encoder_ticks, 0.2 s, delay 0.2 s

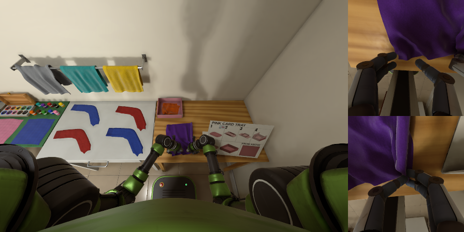R joints -3 -14 98 37 -85 87, 356 -149 25, 0 -5 -100, 3 -100 5, 0, tips 0 -5 141, 12 7 145, -12 6 144. L joints -30 -10 100 36 -71 113, 349 -6 58, 0 0 -100, -2 -100 0, 39, tips 0 29 146, 12 -28 147, -12 -28 147. Torso joints 738. Base. Head 0 57. Camera 101 0 950, 54 0 -84, 0 -100 0
2017,1883,3164,2470,1086,3037,0,0,-5,141,12,7,145,-12,6,144,1704,1930,3181,2460,1236,3329,39,0,29,146,12,-28,147,-12,-28,147,738,0,0,2048,2047,2701

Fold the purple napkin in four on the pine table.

2017,1883,3164,2471,1086,3037,0,0,6,135,12,-3,140,-12,-4,139,1694,1939,3128,2468,1275,3299,37,0,27,146,12,-27,147,-12,-27,147,738,0,0,2048,2048,2701
